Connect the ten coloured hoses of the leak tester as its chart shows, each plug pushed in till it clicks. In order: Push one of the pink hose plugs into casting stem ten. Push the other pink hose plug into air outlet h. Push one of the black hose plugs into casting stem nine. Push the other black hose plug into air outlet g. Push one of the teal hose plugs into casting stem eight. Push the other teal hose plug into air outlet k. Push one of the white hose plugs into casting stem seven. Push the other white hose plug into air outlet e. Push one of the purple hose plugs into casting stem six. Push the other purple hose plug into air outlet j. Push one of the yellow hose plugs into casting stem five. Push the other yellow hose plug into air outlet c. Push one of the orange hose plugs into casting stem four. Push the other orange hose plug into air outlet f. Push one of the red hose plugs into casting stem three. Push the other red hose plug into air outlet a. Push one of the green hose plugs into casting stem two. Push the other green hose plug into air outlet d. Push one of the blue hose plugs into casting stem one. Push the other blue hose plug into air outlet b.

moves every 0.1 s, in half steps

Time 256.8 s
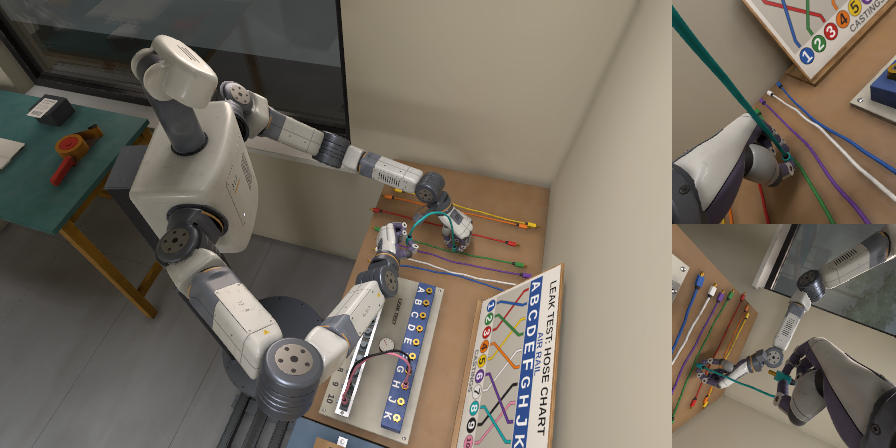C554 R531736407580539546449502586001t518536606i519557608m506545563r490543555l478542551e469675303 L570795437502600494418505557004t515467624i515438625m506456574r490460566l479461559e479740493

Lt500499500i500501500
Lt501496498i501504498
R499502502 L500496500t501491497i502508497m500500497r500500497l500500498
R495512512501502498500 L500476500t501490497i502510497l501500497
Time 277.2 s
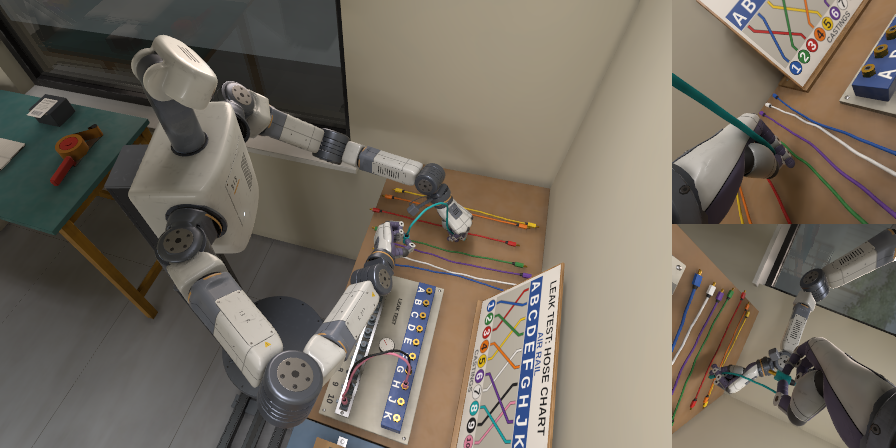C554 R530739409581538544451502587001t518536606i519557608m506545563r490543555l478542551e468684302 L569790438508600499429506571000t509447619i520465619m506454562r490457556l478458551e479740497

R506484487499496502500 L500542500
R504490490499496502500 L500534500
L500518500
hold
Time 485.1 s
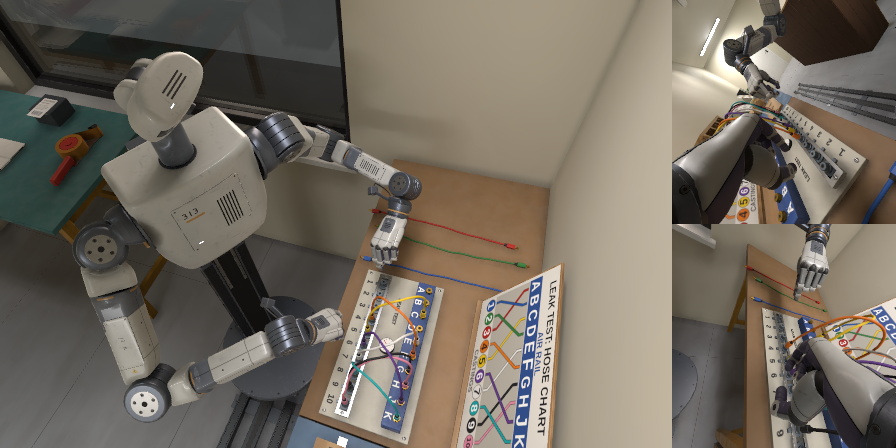C554 R473773361498600502577500564014t517527606i517567607m506543574r490540566l479539560e382743317 L515771411508592461562526574010t515471624i516435626m506457574r490460566l478461559e474742502

B500500518
B500500528
B500500537
B500500546
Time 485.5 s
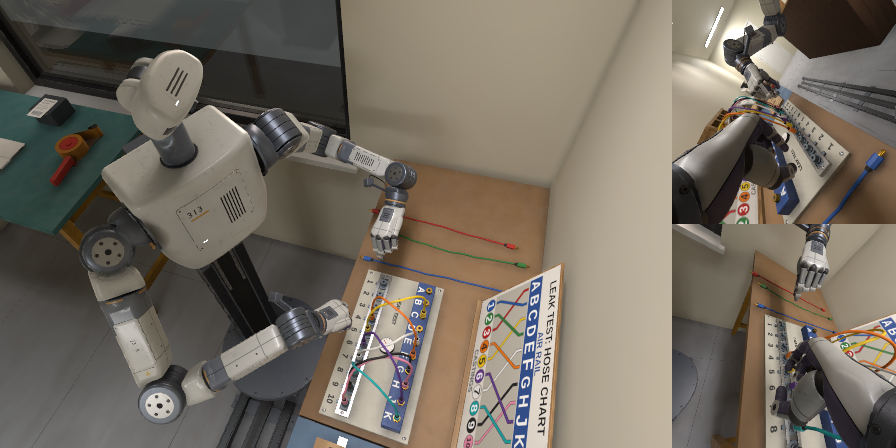C554 R479773367498600502571500570014t517527606i517567607m506543574r490540566l479539560e390743317 L516771421511592462555526579010t515471624i516435626m506457574r490460566l478461559e468742508

B500500554
B500500562
B500500568
B500500574
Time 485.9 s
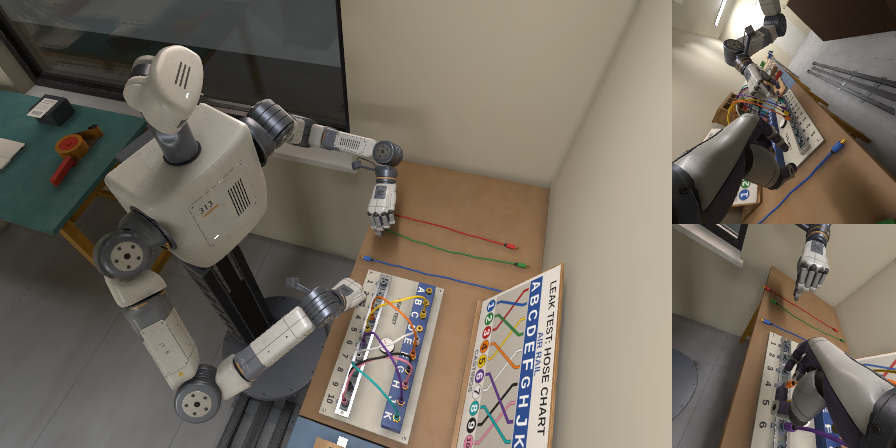C554 R487773383497600502557500582014t517527606i517567607m506543574r490540566l479539560e408743317 L515771442518592465540526588010t515471624i516435626m506457574r490460566l478461559e453742519

B500500578
B500500582
B500500584
B500500585
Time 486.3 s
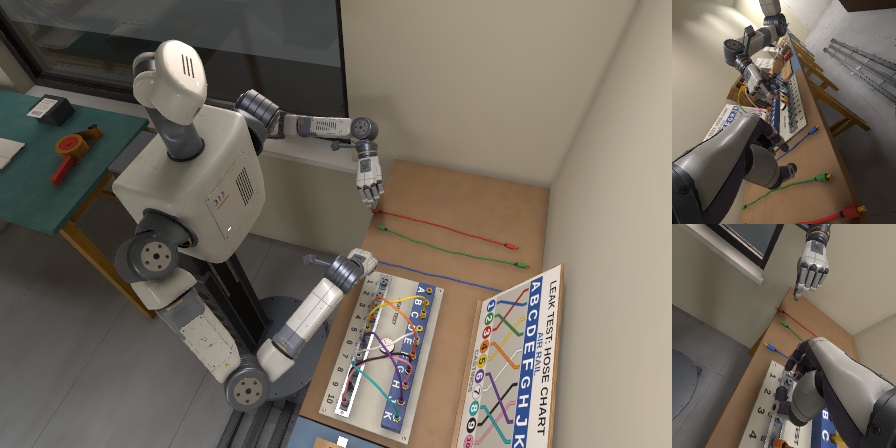C554 R495773405497600501536500593014t517527606i517567607m506543574r490540566l479539560e433743322 L507771469525592470518526595010t515471624i516435626m506457574r490460566l478461559e429742528

B500500585
B500500584
B500500583
B500500579
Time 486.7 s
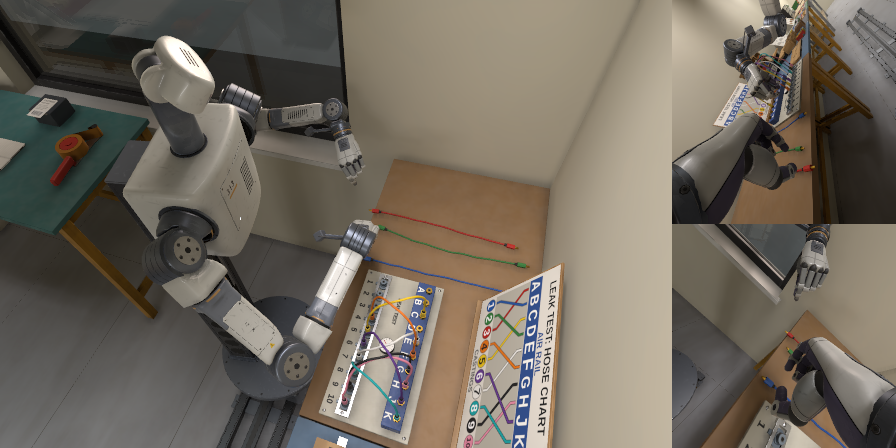C554 R496773428497600500513500599014t517527606i517567607m506543574r490540566l479539560e456743333 L493771494532592477495526596010t515471624i516435626m506457574r490460566l478461559e403742533

B500500575
B500500569
B500500563
B500500555
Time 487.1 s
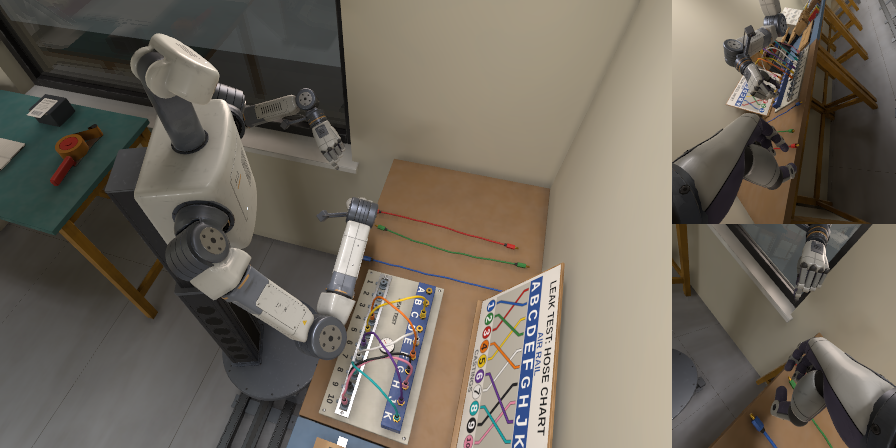C554 R494773447497600499494500600014t517527606i517567607m506543574r490540566l479539560e473743346 L478771511536592483476526594010t515471624i516435626m506457574r490460566l478461559e381742531

B500500547
B500500538
B500500529
B500500520
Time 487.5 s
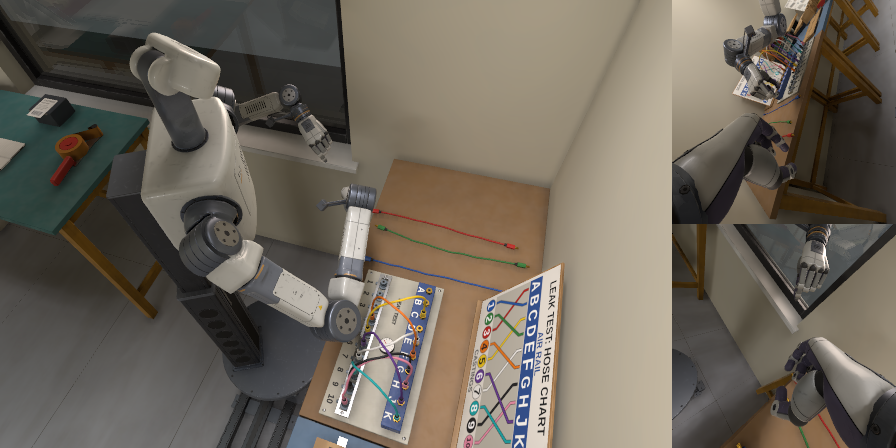C554 R491773457497600499483500599014t517527606i517567607m506543574r490540566l479539560e482743356 L468771518537592487467526591010t515471624i516435626m506457574r490460566l478461559e369742529

B500500509
hold
hold
R522512514500510506500
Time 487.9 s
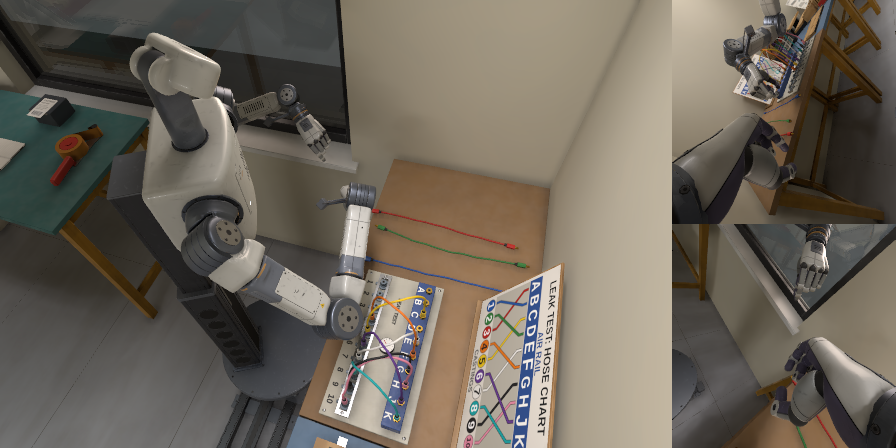C554 R491773458497600499483500598014t517527606i517567607m506543574r490540566l479539560e483743357 L468771519537592488466526590010t515471624i516435626m506457574r490460566l478461559e367742528

R546524530501520511500
R569534545501530520500
R580538552503534521500
R581540553501536523500
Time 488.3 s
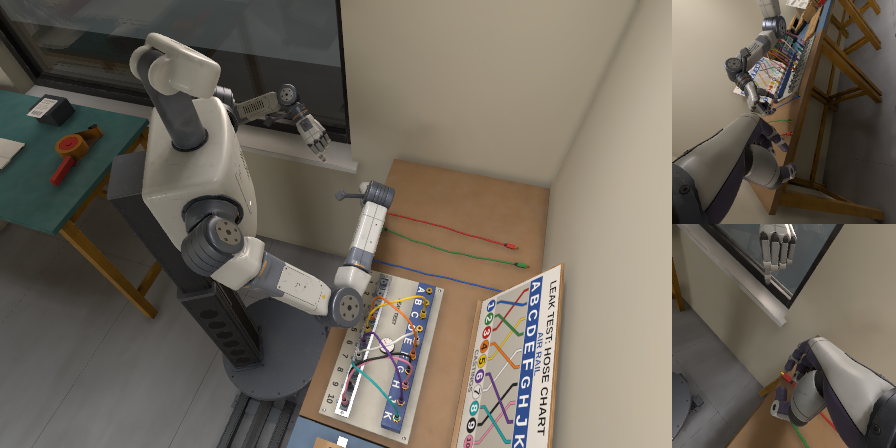C554 R503780467484599502503498600014t517527606i517567607m506543574r490540566l479539560e483744365 L468771519537592488466526590010t515471624i516435626m506457574r490460566l478461559e367742528

R577538549501534520500
R568534544501530517500
R558528537502526513500
R547524531502522510500
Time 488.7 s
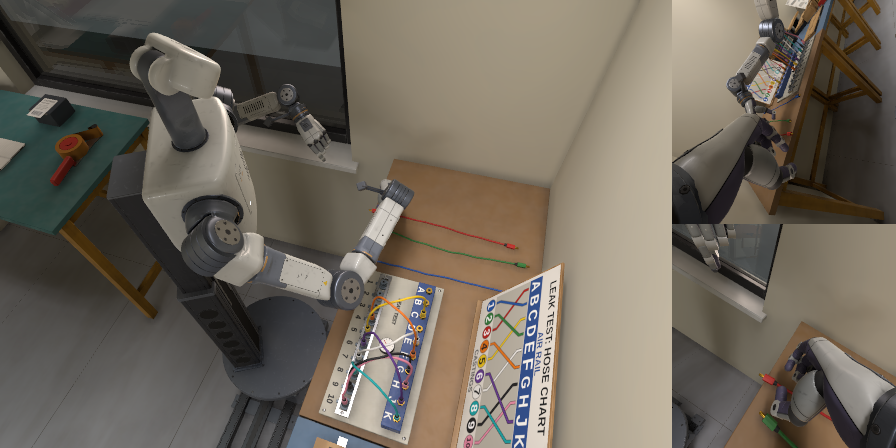C554 R514785474474596506520499598014t517527606i517567607m506543574r490540566l479539560e484743376 L468771519537592488466526590010t515471624i516435626m506457574r490460566l478461559e367742528

R537518525501518508500
R522510514
R509504505
R502500501501502498500
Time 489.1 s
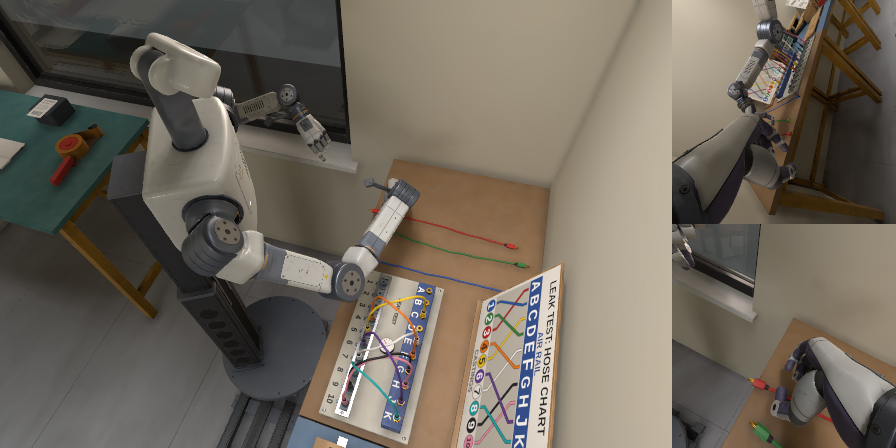C554 R519788478470595508528500596014t517527606i517567607m506543574r490540566l479539560e485742381 L468771519537592488466526590010t515471624i516435626m506457574r490460566l478461559e367742528

R500500500
hold
R493512502t501501500i500499500
R478532507
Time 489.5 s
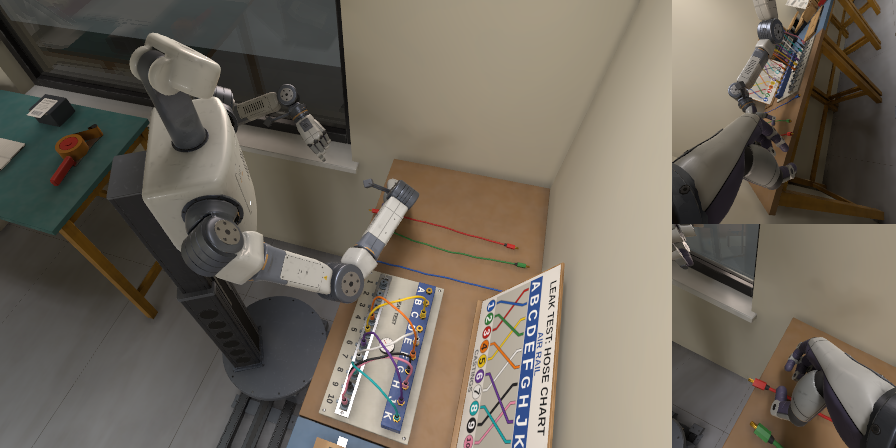C554 R519789478471595509529500596013t517527606i517567607m506543574r490540566l479539560e484743381 L468771519537592488466526590010t515471624i516435626m506457574r490460566l478461559e367742528

R465548509
R462552509
R475548507
R486544504
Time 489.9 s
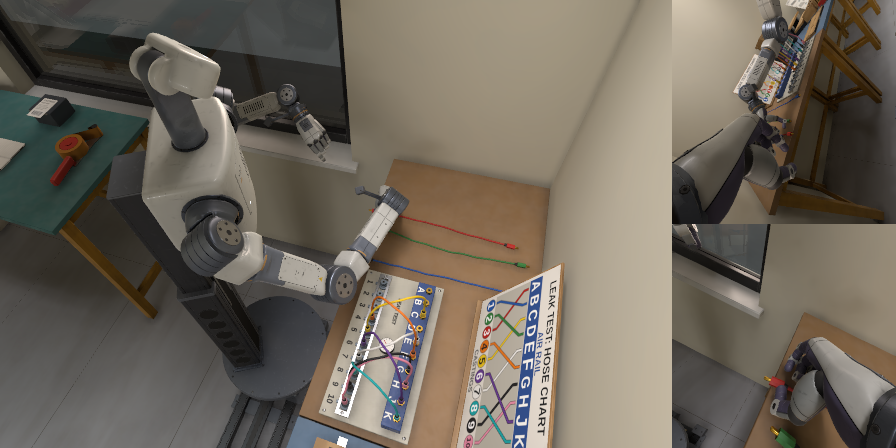C554 R513799480471595509529500596013t518527606i517567607m506543574r490540566l479539560e480747382 L467771519537592488466526590010t515471624i516435626m506457574r490460566l478461559e367742528

R496536502
R497530500
R500522500
R500516500
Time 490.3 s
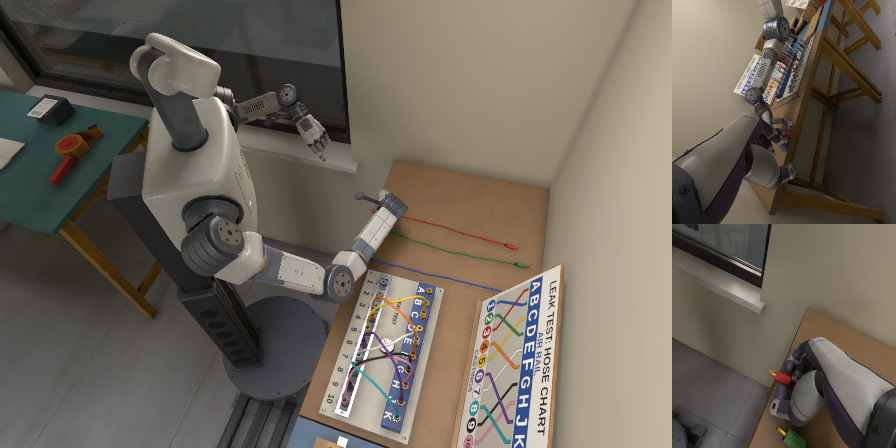C554 R512804480470595509529500596013t518527606i517567607m506543574r490540566l479539560e478748383 L468771519537592488466526590010t515471624i516435626m506457574r490460566l478461559e367742528

hold
R500504500
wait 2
Rt500504500i501495500
hold
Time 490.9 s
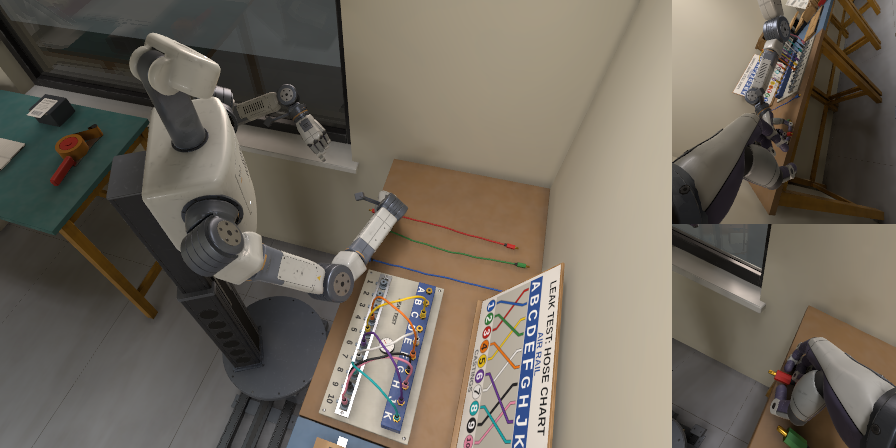C554 R512805480471595509529500596010t518529606i518564608m506543574r490540566l479539560e478748384 L468771519537592488466526590010t515471624i516435626m506457574r490460566l478461559e367742528

hold
Rt499503500i500495500
hold
Rt499498500i500495500
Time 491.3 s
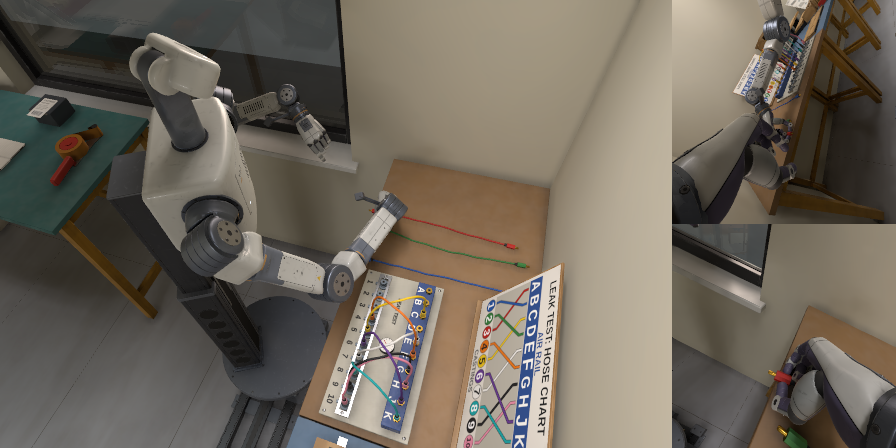C554 R512805480471595509529500596004t518532606i518559608m506543574r490540566l479539560e478748384 L467771519537592488466526590010t515471624i516435626m506457574r490460566l478461559e367742528

Rt500498500i500499500
Rt501509496i502491495m500500498r500500498l500500499
Rt503521489i504483488m500500497r500500497l501500497
Rt503527484i505478483m500500497
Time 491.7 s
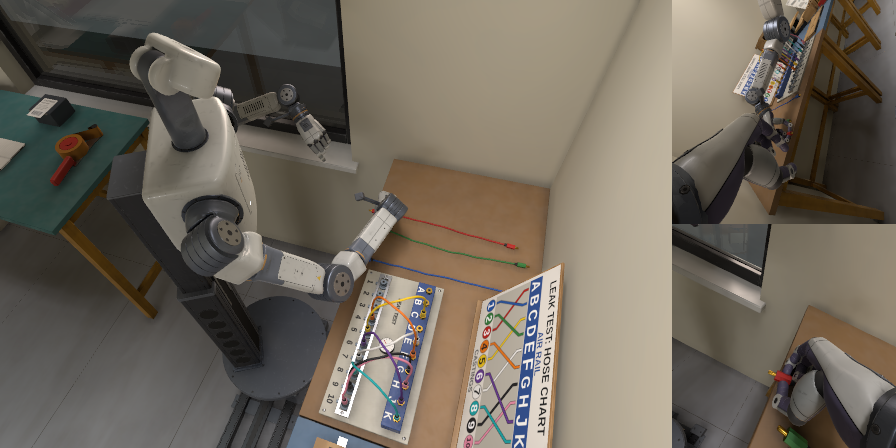C554 R512805480471595509529500596001t518534605i519557606m507543572r490540564l479539558e478748384 L468771519537592488466526590010t515471624i516435626m506457574r490460566l478461559e367742528

R500484500t502521488i504482487m500500497r500500497l501501497
R500458500t502518491i504483490m500500497r500500497l501501497
R488436495t502513493i503486493m500500497
R466430484t501511495i502488495m500500497r500500497l500500498
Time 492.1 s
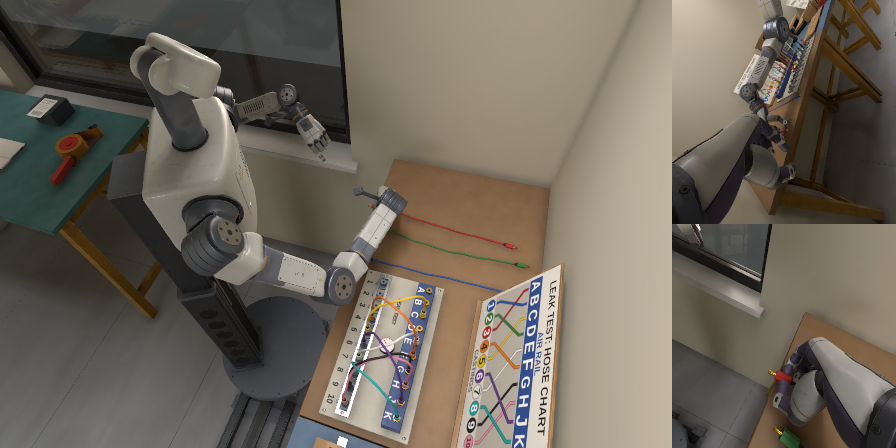C554 R511797479471595509529499596000t518535605i518557607m507543568r490540561l480540554e479747381 L468771519537592488466526590010t515471624i516435626m506457574r490460566l478461559e367742528

R452438476i502488493m500500497l500500498
R450448475t501514493i503485491m500500497r500501497l500500498
R462466483t502517490i502483488m500500497r500501497l500501498
R478484491t504519488i499481486
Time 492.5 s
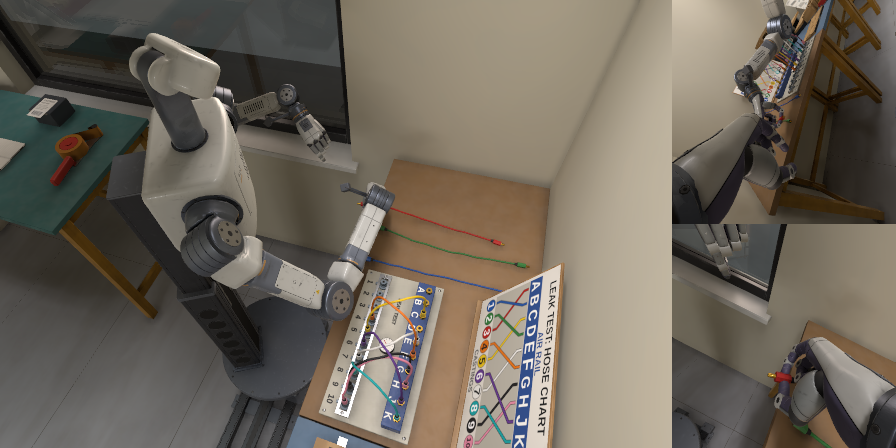C554 R502788475471595509529499596000t516535605i520557608m507543565r491541557l479540552e478749373 L467771519537592488466526590010t515471624i516435626m506457574r490460566l478461559e367742528

Rt505521486i503479484m500501498r499501498
Ri504479485l500501499
Rt504517490i504483488m500501498r499501498
Rt503512494i503487492m500501498r500501498l500501499
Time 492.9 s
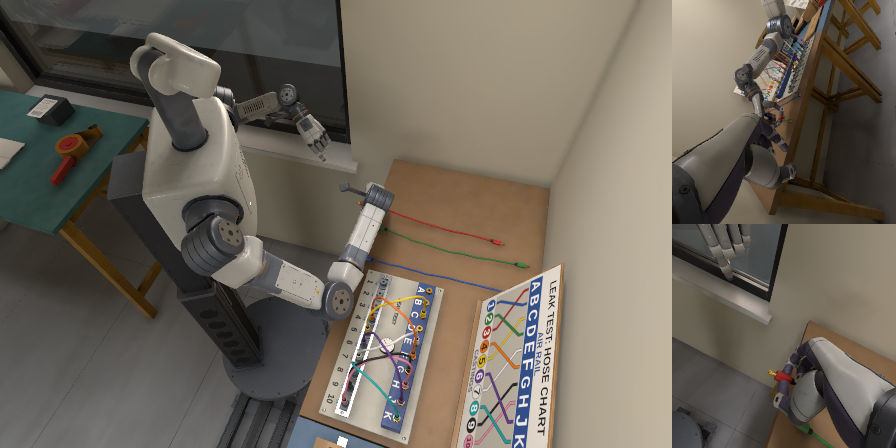C554 R502788475471595509529500596001t518535605i518557607m507545563r490542556l478542551e477749372 L468771519537592488466526590010t515471624i516435626m506457574r490460566l478461559e367742528

Rt502510495i502488493l500501499 B500500498
Rr500501500 B500500487
B500500470
B500500453
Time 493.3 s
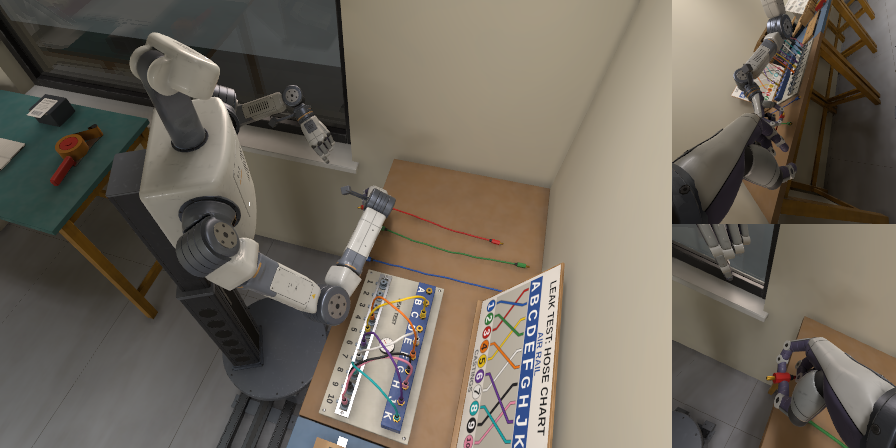C554 R504788471471595510532500595000t517535606i527555607m507545561r490543555l478542550e476749369 L471771516537592486469526592010t515471624i516435626m506457574r490460566l478461559e371742529

Rt504511494i494489492m500500501l500500501 B500500440
B500500432
B500500431
R500500500 B500500435
